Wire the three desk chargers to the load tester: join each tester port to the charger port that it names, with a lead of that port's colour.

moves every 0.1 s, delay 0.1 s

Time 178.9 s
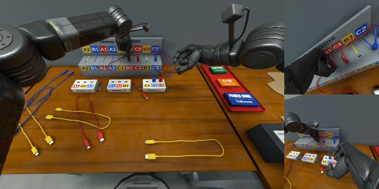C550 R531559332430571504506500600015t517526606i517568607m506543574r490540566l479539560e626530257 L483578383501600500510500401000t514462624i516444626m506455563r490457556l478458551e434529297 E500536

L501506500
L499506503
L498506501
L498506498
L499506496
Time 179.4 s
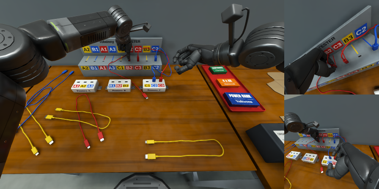C550 R531559332430571504506500600015t517526606i517568607m506543574r490540566l479539560e626530257 L483578384501600500510500401000t514462624i516444626m506455563r490457556l478458551e435530297 E500536

hold
hold
hold
L499507497t503480493i504521491
L499508496499501500500t503479492i504523490
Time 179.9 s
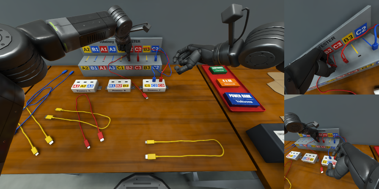C550 R531559332430571504506500600015t517526606i517568607m506543574r490540566l479539560e626530257 L483578383501600501510500401000t514462624i516444626m506455563r490457556l478458551e434529297 E500536

L501508496t503478492
L502508497499502501500
L501508500499502501500
L499508502
L498508499
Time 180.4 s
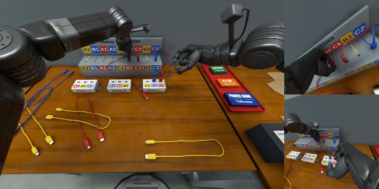C550 R531559332430571504506500600015t517526606i517568607m506543574r490540566l479539560e626530257 L484579383500600501509501400000t515462624i518444626m506455563r490457556l478458551e434529297 E500536

L497508495499501500500
L499508494
L501508496
L501508500
L499508502
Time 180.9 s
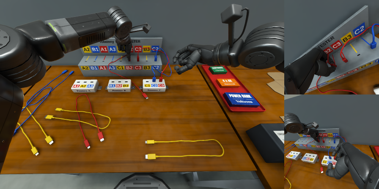C550 R531559332430571504506500600015t517526606i517568607m506543574r490540566l479539560e626530257 L484579383500600501508501400000t515461624i518444626m506455563r490457556l478458551e433529297 E500536

L497508499
L497508495
L499508495e498499499
L501508496
L501508500
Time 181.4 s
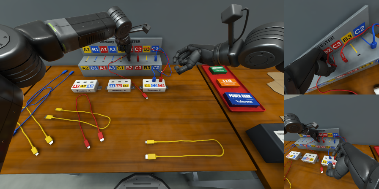C550 R531559332430571504506500600015t517526606i517568607m506543574r490540566l479539560e626530257 L484579383500600501508501400000t515461624i518444626m506455563r490457556l478458551e433529297 E500536

L499509502
L497509499
L497509495
L499509495
L501509496
